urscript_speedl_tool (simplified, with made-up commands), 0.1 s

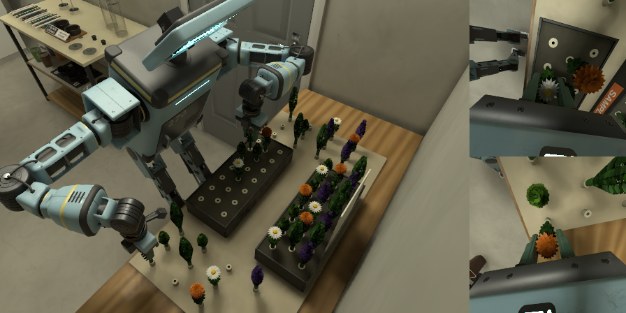R -279 903 423, 0 100 1, 80 1 -60, 33. L 54 856 869, 0 100 1, 79 0 -61, 33. Base. Camera 1014, -1 75 67, 100 1 0

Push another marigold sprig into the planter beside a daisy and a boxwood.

right: speedl(in_tool([0.000, 0.000, -0.040, 0.00, 0.00, 0.00]), a=5)
right: rq_move(185)
left: speedl(in_tool([0.000, 0.000, 0.041, 0.00, 0.00, 0.00]), a=5)
left: rq_move(186)
set_base([0.000, 0.000, 0.00])
